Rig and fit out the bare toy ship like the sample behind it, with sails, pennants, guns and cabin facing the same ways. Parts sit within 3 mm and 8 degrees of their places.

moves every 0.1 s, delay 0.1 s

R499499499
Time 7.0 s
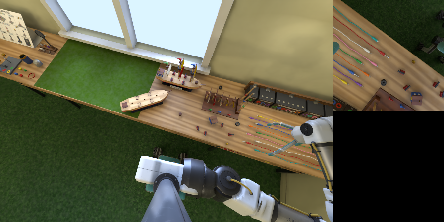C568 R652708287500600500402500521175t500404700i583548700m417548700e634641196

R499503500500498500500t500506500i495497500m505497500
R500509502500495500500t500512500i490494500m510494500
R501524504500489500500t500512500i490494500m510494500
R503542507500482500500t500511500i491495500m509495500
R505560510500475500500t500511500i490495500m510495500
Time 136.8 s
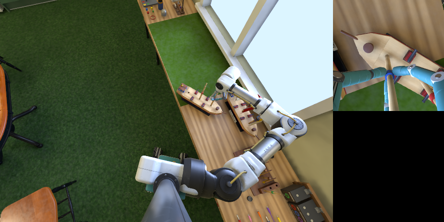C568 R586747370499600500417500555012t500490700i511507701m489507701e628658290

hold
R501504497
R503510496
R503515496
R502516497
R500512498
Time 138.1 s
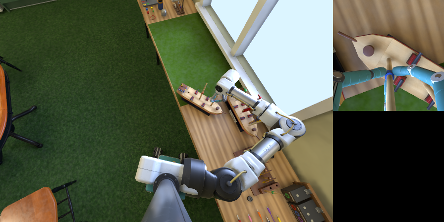C568 R587753369499600500417500555012t500490700i511507701m489507701e628660289

Rt500499500i501500500m499500500
Rt500499499i501501499m499500499
R499494499t500498500i502501499m498501499
R499486499t500497500
R499469499t500492500i506503500m494503500
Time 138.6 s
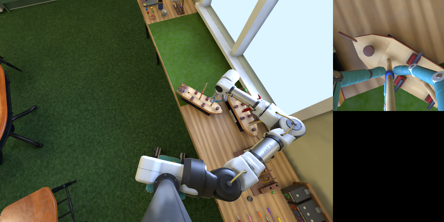C568 R587753369499600500417500555015t500488700i513508701m487508701e628660289

R499450499t500492499i505502499m495503499
R498433500i503501499m497502499e504473495
R498424499
R499426498
R500437495m500499500
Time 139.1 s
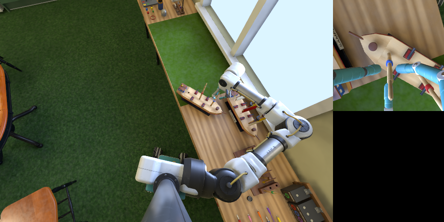C568 R587735369499600500417500555029t500479699i518511700m482511700e630653288

R506451483
R516466465e518488466
R526478447e526493447
R532488434e529499434
R535495428e528503425
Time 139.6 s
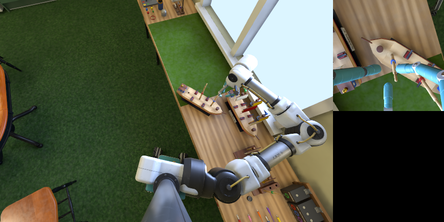C569 R592716361500600500417500555029t500479699i518511700m482510700e635646279

R535500426
R535502425
R535504425
R535505425
R535506425
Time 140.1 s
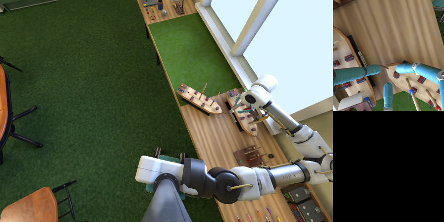C568 R606716332499600500417499555029t500479699i518511700m482510700e643648248

R535507426
R535508426
R535508426e480514412
R535509426e475513414
R535509426e468515416
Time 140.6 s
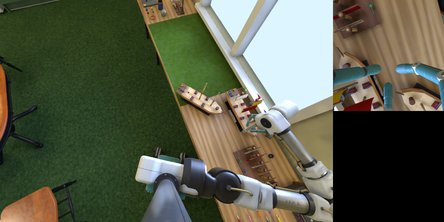C568 R619719306499600500417499555029t500479699i518511700m482510700e641653214

R535509425
R535509426
R535510425
R535510426e453507436
R535511426e452509443
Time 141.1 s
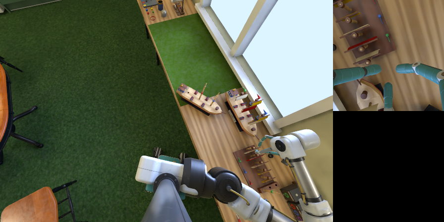C568 R636724275499600500417499555029t500479699i518511700m482510700e627659183

R535512426e453509451
R536512427e456505459
R536514427e458503464
R535516428e462501470
R534520430e467502476
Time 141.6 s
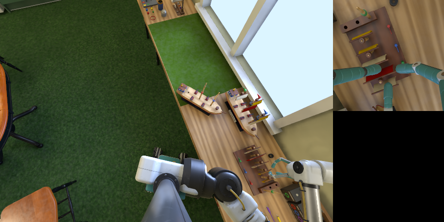C568 R651728245499600500417499555029t500479699i518511700m482510700e608661163

R532523433e473503482
R527525444e479506487
R519525460
R511520477
hold
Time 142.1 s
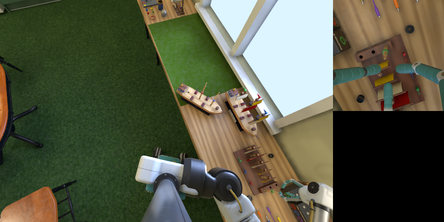C568 R663738221499600500417499555029t500479699i518510700m482510700e597662156

hold
hold
hold
hold
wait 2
R499499503
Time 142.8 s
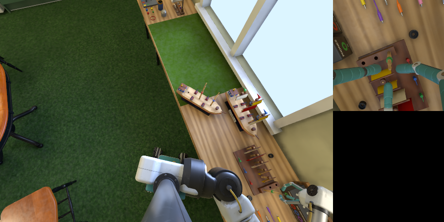C568 R665741218500600500417500555029t500479699i518510700m482510700e596662155

R499499504
hold
hold
hold
R498505500
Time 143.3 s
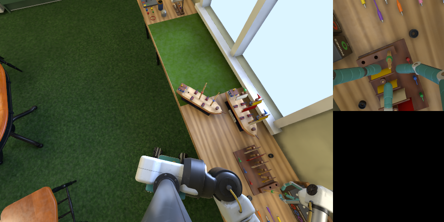C568 R665741218500600500417500555029t500479699i518510700m482510700e596662156

R497514500
R497528500e502509502
R498540501e506505504
R499546501e510493505
R499545501e515480507
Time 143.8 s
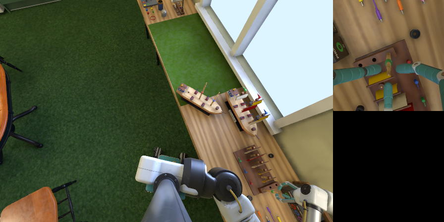C568 R664750218500600500417500555029t500479699i518510700m482510700e597663156

R499537500e518474509
R498528500e518476510
R499517500e513485508
Re509492506
hold
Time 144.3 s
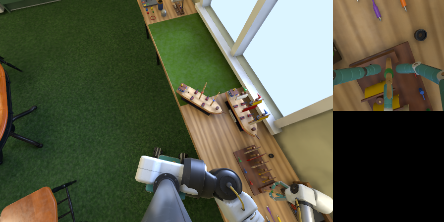C568 R664763218500600500417500555029t500479699i518510700m482510700e602655159

hold
hold
hold
Rt500503502i496498501m504498501
hold
Rt500503501i496497500m505498500
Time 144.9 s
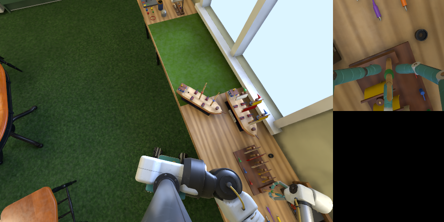C568 R664764218500600500417500555026t500481700i516510700m483509700e602654159

Rt500506499i494496499m506497499
Rt500507499i494496499m506497499
Rt500506499i494497499m505497499
Rt500506499i495497499m505497499
Rt500507499i494496499m506496499
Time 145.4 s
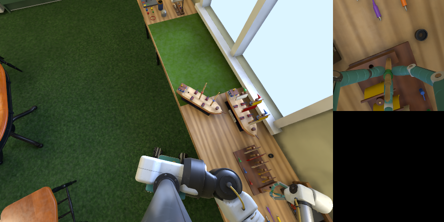C568 R664764218500600500417500555013t500487700i511506700m489507700e602654159

hold
Rt500508498i493495498m506495498
Rt500510497i492494497m508494497
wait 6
R499490501
R499478501
R498456501e492489496
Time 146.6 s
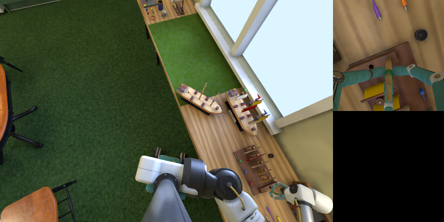C568 R664764218500600500417500555012t500489701i511507701m489507701e602654159

R497436502500499500500e489484493
R495422507e491481495
R492418514500498500500e495480498
R486425528500497500500
R480436541500496500500
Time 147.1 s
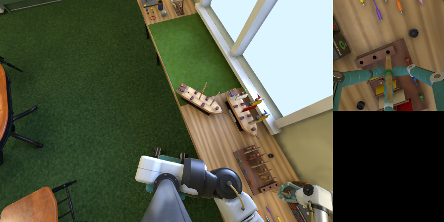C568 R664743219500600500416500555012t500489701i511507701m489507701e598647156

R473452556500495501500
R467466568500494501500e532495523
R464475575500493501500e539499529
R462480578500493500500e544504535
R462480578500493500500e547503541
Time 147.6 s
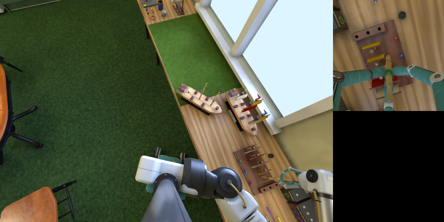C568 R653721240500600500413500549012t500489701i511507701m489507701e605642162

R461480578500493500500e549505547
R461480578500493501500e550505554
R461481578500493501500e550507562
R459481577501493501500e547509568
R458480577501493500500
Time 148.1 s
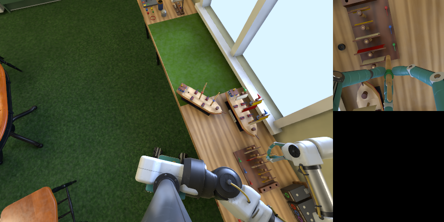C568 R640714268501600500409501541012t500489701i511507701m489507701e625644181

R457480575501493500500
R456480574500493500500
R454480574500493501500
R453480573500492501500
R452479572501492500500
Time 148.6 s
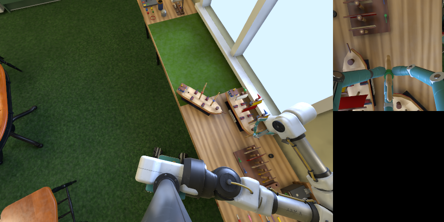C568 R622706301500600499405500531012t500489701i511507701m489507701e641648213

R450480571501492500500
R449480570501493500500e498507592
R447480569501493500500e490502591
R447479568501493500500e484495587
R445480566500493500500
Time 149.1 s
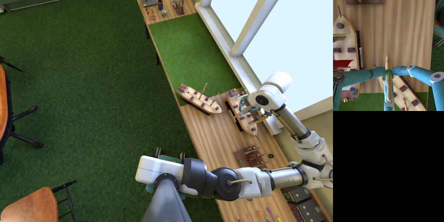C568 R605699326500600500402500522012t500489701i511507701m489507701e643653252

R444479565501493500500
R443479564501493500500
R443480563501493500500e464455562
R442480563501493500500e459445557
R443479563501493500500e455448553
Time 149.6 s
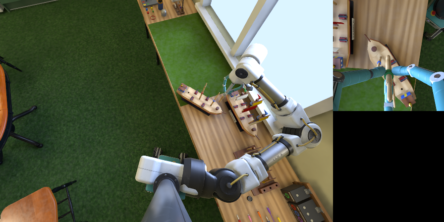C568 R581691355500600499401500511012t500489701i511507701m489507701e631648285

R443479563501493500500e447467557
R443480563501493500500e443479555
R444481562501493500500e438477551
R449487555502494500500e441479543
R455496546502494500500e448488535
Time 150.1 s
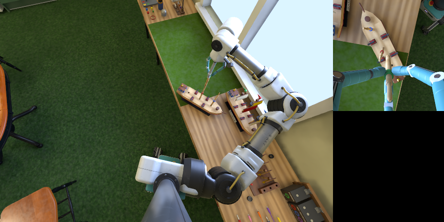C569 R559683381500600499400500501012t500489701i511507701m489507701e609632308

R465521536e463505526
R474546528501497500500e475522521
R482568520501498500500e487534516
R487579513501498500500e495539511
R491584508e499544508
